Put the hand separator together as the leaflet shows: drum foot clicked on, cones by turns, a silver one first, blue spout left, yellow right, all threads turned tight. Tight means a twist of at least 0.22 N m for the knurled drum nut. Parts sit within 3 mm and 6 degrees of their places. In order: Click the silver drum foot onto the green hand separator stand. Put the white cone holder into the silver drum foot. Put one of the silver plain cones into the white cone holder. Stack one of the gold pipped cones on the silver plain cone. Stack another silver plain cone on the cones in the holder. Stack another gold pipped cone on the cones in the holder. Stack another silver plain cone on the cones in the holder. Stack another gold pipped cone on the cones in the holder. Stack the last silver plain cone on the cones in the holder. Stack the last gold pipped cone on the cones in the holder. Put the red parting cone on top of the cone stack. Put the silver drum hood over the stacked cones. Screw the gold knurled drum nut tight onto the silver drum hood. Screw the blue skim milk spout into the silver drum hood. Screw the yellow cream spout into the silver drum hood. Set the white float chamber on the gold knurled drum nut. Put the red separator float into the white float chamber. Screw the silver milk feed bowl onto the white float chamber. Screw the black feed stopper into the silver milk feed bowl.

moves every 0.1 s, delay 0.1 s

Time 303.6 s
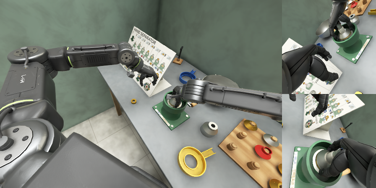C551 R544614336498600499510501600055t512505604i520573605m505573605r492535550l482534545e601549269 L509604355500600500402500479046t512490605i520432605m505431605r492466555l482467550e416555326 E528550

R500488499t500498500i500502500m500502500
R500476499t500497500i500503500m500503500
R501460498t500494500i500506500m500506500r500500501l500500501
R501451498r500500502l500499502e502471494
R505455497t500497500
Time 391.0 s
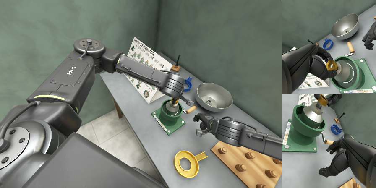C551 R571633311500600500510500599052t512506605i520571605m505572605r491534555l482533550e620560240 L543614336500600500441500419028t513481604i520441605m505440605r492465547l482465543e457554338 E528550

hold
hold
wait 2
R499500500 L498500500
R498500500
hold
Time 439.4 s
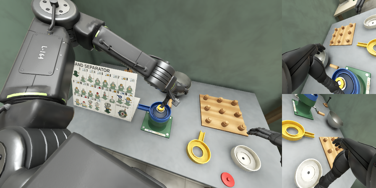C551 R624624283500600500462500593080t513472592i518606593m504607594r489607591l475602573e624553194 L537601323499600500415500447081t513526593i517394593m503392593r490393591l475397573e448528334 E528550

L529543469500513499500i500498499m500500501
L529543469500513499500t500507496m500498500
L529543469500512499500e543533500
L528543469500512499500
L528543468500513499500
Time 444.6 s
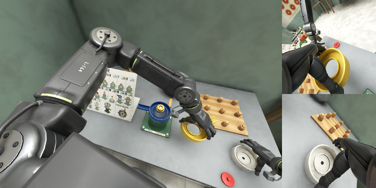C551 R627652280500600500510500599080t513472592i518606593m504607594r489607591l475602573e624560200 L555615301501600501421500561081t513520598i518401598m503400599r490402597l476407582e470547337 E528550

L459479534499523500500e465507503
L458483535500523500500t501496502m500503502r500502501l500500501
L457488535500523501500
L457493535500523501500e477499499
L457500535500523501500e481501499
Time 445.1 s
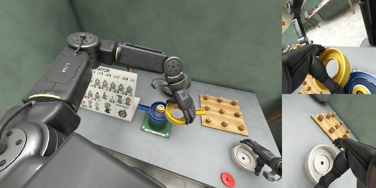C551 R627652280500600500510500599080t513472592i518606593m504607594r489607591l475602573e624560200 L537606316501600501447500585081t514520598i517401598m503400599r490402598l476407582e453550338 E528550

L460507533500522501500e488500499
L470514524500517501500e497499500
L482517514500512501500t498496502e503496500
L492513505e504496500
hold
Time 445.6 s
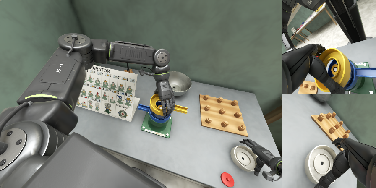C551 R628653280500600500510500599080t513472592i518606593m504607594r489607591l475602573e625561200 L522610328501600500474500597081t514520598i517401598m503401600r490402598l476407582e448551338 E528550

hold
L498499500
hold
R499500500 L499500500
R499505499 L501501498500500497500
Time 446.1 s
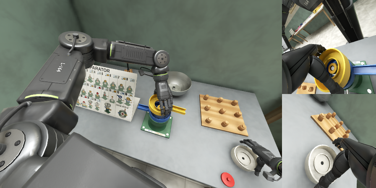C551 R627652280500600500510500599080t513472592i518606593m504607594r489607591l475602573e624561200 L522611329500600500476500597081t513521598i517401598m503401600r490402598l476407582e449549338 E528550

R499511499 L503503496500499495500
R498514499 L502507496t500494502i500505502m499504501r501501501l500501501
R498513499 L501512497
R499508499 L499515499
R499504499 L499516499r500504501
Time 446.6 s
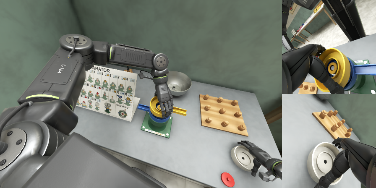C551 R627657280500600500510500599080t513472592i518606593m504607594r489607591l475602573e624563201 L523615328505600500475501597081t514520598i517401598m503401600r490402598l476408583e448551338 E528550

L499513500
L499510499
L498507500t498495502i500505503m500504502r501502501
L498504500
hold
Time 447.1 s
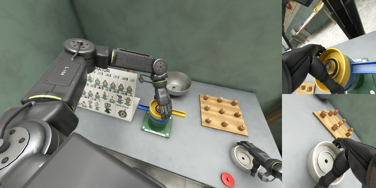C551 R627658280500600500510500599080t513472592i518606593m504607594r489607591l475602573e624564202 L523620328505600500475501597081t514519598i517401598m503401600r490403598l476408583e449555338 E528550

hold
Rt500502502i500498502m500497502r500497502l501497503 Lt499496502i500504502m500503501
R499499500500499500500t500507505i500492506m500491506r500492506l501495505 L499501499500499500500t500499500i500501500m500501500r500501500
Rt500510507i500493505m500493504r500494505 Lt500501500i500499500m500499500r500499500
Rt500504503i500498501m500499500r500495504l500496504 L498499499t498501499i500499499m500498499r500498499l500499499
Rt500504502i500499500m500501499r500497502 L498492499t498502499i500498499m500498499r500498499l500498498
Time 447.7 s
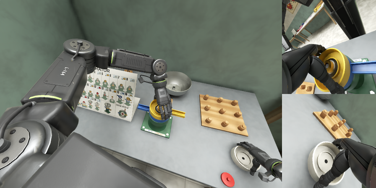C551 R627658280500600500509500600080t513477596i518601597m504601599r490601596l476598578e624563202 L523620328505600500474502597081t514520598i517399597m503399600r490401598l476408583e449555338 E528550

L497484499501499500500t499502498i500498498m500498498r500498498l500497497e495489500
Rt500504502i500496502m500498501r500497501l500498502 L489483495501496500500t500505496i500494496m500495495r500493495l500492493e486488499
Rt500505502i500495502m500497501r500498501 L477488490500492501500t501506495i500496496m500495495r500492494l499489490e472491496
Rl500498502 L463498483499487501500r500494495e457493491
Rt499505502i499496502m500497501 L452505479499484501500i500499499e446498486
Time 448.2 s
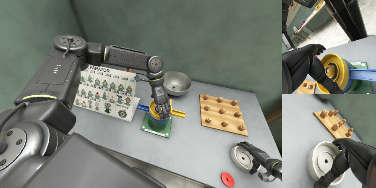C551 R627658280500600500509500600080t513479597i518600597m504601598r489599597l476595581e624563202 L518616326504600501468501595081t512527593i517395594m503394595r490394593l476402578e443552337 E528550

Rr500498501 L446510476499482502500e440502480
R498497500 L445513475499481502500e438505475
R499488500i500496502m500498501 L446515475499481502500e440506470
R498475500r501498501 L450515477499482502500e446506467
R493460502 L460512481499486501500
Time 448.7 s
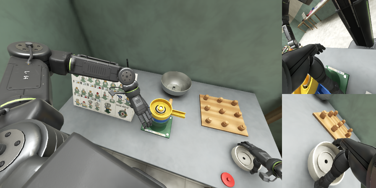C551 R628656280500600500510500600080t513480598i518600597m503600598r489598597l476594582e625563202 L495621315502600501443500582081t513528592i518394593m503393594r490393591l475399574e417552327 E528550

R486449504 L471508486499490501500
R477445509 L483505492
R469446514
R462451518
R456456520t499502500i499495502m500497501r500497501
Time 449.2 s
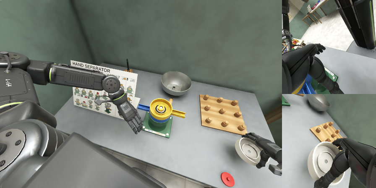C551 R619633284500600500510500600080t513481598i518600597m503600598r490598598l476594582e624556195 L485624311500600500433500575081t513528592i518394593m503393594r490393591l475399574e404554318 E528550

R451462522
R448467522
R446471524e506493539
R445474524e504492545
R444478525e502492553
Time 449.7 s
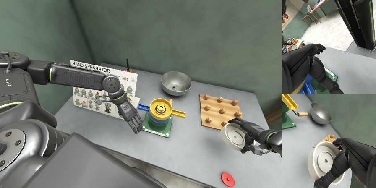C551 R597618294500600500510500600080t514482598i518600597m503600599r489598598l476594582e626554203 L485624311500600500434500575081t513528592i518394593m503393594r490393591l475399574e404554318 E528550

R442481525e499495558
R442483525e493496563
R441485525e489495564
R441487526e482496567
R441489526e476497567
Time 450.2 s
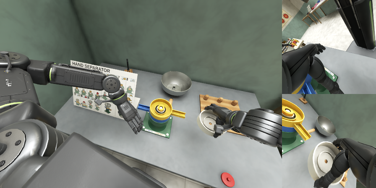C551 R571610306500600500510500600080t513482598i518600597m503600599r489598598l476594582e624551229 L485624311500600500434500575081t513528592i518394593m503393594r490393591l475399574e404554318 E528550

R441490526e472495564
R441492525e463484564
R441494525t497501501i500494503m501496502r501497501e455475562
R441496525e450471557
R442499525e446478551
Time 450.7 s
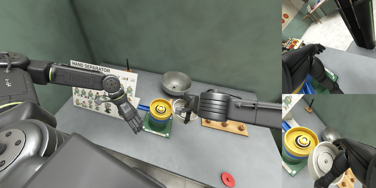C551 R544607318500600499510500600080t513481598i518599597m504600599r489598598l476594582e610546259 L485624311500600500434500575081t513528592i518394593m503393594r490393591l475399574e404554317 E528550

R446501524e450489542 L500499498
R457504519e459500531
R470506513
R484505506
Rt500502501m500497501
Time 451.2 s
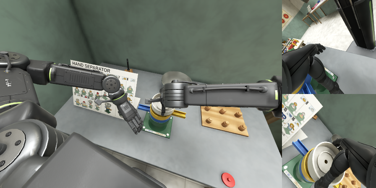C551 R524608327501600499510501600080t512481598i518599598m504600599r490598598l476594582e590541276 L485624311500600500434500575081t513528592i518394593m503393594r490393591l475399574e404554317 E528550

hold
hold
R501499498501501500500
hold
hold
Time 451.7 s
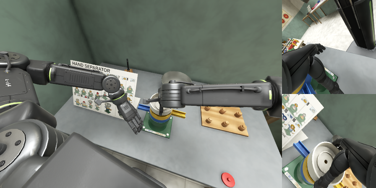C551 R523608328500600500510500599080t513480598i518599598m504599599r490597598l476594582e589542277 L485624311500600500434500575081t513528592i518394593m503393594r490393591l475399574e404554317 E528550

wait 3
R501499499
R502499499 L501500498
hold
R502499498
hold
hold
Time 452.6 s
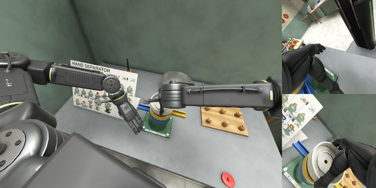C551 R524608328500600501510499599080t513480598i518599598m504599599r490597598l476594582e589542277 L485624310500600500434500575081t513528592i518394593m503393594r490393591l475399574e404554317 E528550

hold
R500504498500500501500
R501509498
R501511498501500501500
R501510499 L501499499
R501507498
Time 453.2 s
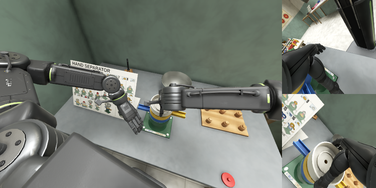C551 R524611328499600501510499599080t513480598i518599598m504599599r490597598l476594582e590544277 L485624311500600500434500575081t513528592i518394593m503393594r490393591l475399574e404554317 E528550

R500504498
hold
R500500498
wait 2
R501500499500499500500t498501500i499498501m500499500r501499501
Rt499500500i500500501m500500501r500499500
Rt500499499i500501499m500501499r500501499l500501499
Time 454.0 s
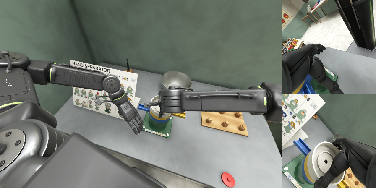C551 R524613327499600501510499599080t513480598i518599598m504600599r490598598l476594582e590545277 L485624311500600500434500575081t513528592i518394593m503393594r490393591l475399574e404554317 E528550

R500498499t500498499i500501499m500501499r500502499l500502498
R500492499t498497498i500501498m500502498r500503498l500503498
R500483499t499497498i500502498m500503498r500503498
R500472498499500500500t500494495i500505496m500505496r500507495l500507493e500480497
R500465498t501495496i500504497l499508491
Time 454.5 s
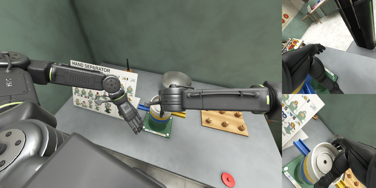C551 R524611328499600501510499600080t512477596i518602596m504602598r489601596l476595580e590544277 L485624311500600500434500575081t513528592i518394593m503393594r490393591l475399574e404554317 E528550

R500467498499501499500l499506494
R501475499
R501485499
hold
hold
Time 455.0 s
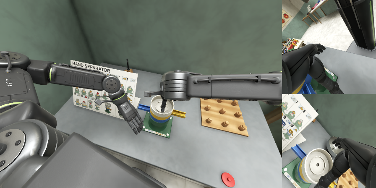C551 R524599327500600500510500599080t513472592i518606593m504606594r489607592l475603573e590536276 L485624311500600500434500575081t513528592i518394593m503393594r490393591l475399574e404554317 E528550

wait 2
Rt500502502i500498503m500499501r500499500
Rt500506506i501493507m500495504r500480506l500494505
Rt501512509i502491508m501489508r500445499l503467516
Rt502514508i502488508m502486509r501433477l506438503
Rt500512505i501488506m501488507r502448462l507438475
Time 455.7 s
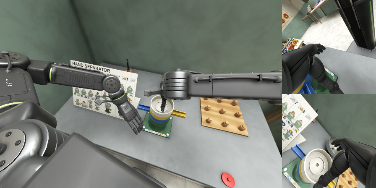C551 R524598327500600500510500599080t513477598i519601598m504602598r489585598l476594580e590536275 L485624311500600500434500575081t513528592i518394593m503393594r490393591l475399574e404554317 E528550

Rt499507503r502477467l504462464
Rr501495484l502489471
hold
Rr500500496
R501499498t500503501i500495501m500496500r500500496
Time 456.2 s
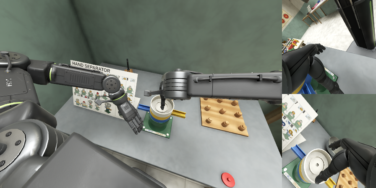C551 R524598327500600500510500599080t513489603i520589604m505590605r491534559l482533551e590536275 L485624311500600500434500575081t513528592i518394593m503393594r490393591l475399574e404554317 E528550

R506496493500498500500t500508501i500489501m500491500
R513494487500496500500t500512501i500486500m500487500e513489488
R525499477500494500500t500511500i500488500m500487500e526489478
R535507468500492500500t500512500i500488500m500487500e537497469
R541515462500491500500t500512500i500487500m500488500e544506462
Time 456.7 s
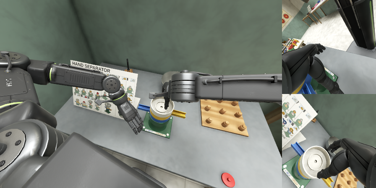C551 R528597324500600500506500600063t513500604i520575605m505578605r491534556l482532550e595533271 L486624311500600500434500575081t513528592i518394593m503393594r490393591l475399574e404554317 E528550

R543520460500490500500t500514500i500488500m500488500e544511457
R543523460499490500500t500512500i500495500m500488500
R542525461499489500500t500509500i500495500m500495500
R542526461499489500500t500503500m500496500
R541527461499490500500t500503500e531517441
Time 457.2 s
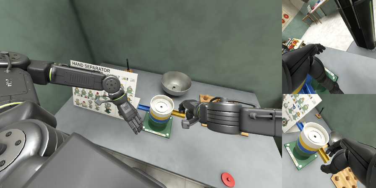C551 R547606307500600500491500600031t513517604i520562605m505561605r491534555l482532550e614538252 L485624311500600500434500575081t513528592i518394593m503393594r490393591l475399574e404554317 E528550

R541528462500490500500m500497500l500500499e525515439
R540528462500490500500t500501500m500499500e520519435
R540529462500490500500t500503500i500498500m500499500e515526430
R540529463499490500500t500501500i499500500e509530428
R540530464499490500500i499500500e502526430
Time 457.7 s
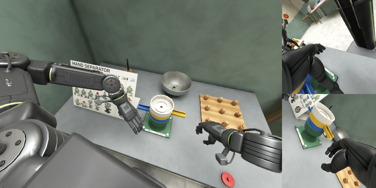C551 R565619290500600501475499597026t513520605i520558605m505558605r491534555l482532550e626547223 L485624311500600500434500575081t513528592i518394593m503393594r490393591l475399574e404554318 E528550

R540531464500490500500t500499500i500501500e496520435
R540532464500490499500e492514444
R539533464500490499500l500500501e490510453
R538534465500489499500e490506463
R538535466500489499500e492504473
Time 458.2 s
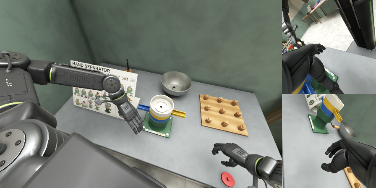C551 R583633275499600500460500592026t513520605i520559605m505558605r491534555l482532550e624556194 L485624311500600500434500575081t513528592i518394593m503393594r490393591l475399574e404554318 E528550

R536536468500490499500
R532536471500491499500
R524532478500492499500
R516525486500494499500
R507515493
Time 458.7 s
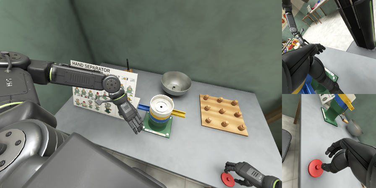C551 R598649261500600500447500585026t513520605i520559605m505558605r491534555l482532550e622558187 L485624311500600500434500575081t513528592i518394593m503393594r490393591l475399574e404554318 E528550

hold
R500501499500499500500
hold
hold
hold
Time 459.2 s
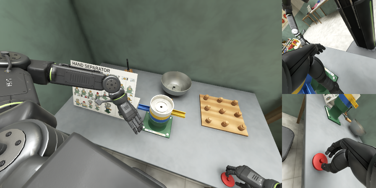C551 R600653259500600500444500583026t513520605i520559605m505558605r491534555l482532550e622559188 L485624311500600500434500575081t513528592i518394593m503393594r490393591l475399574e404554318 E528550

R498505499
R497510499
R497513499
R498512500
R499508500
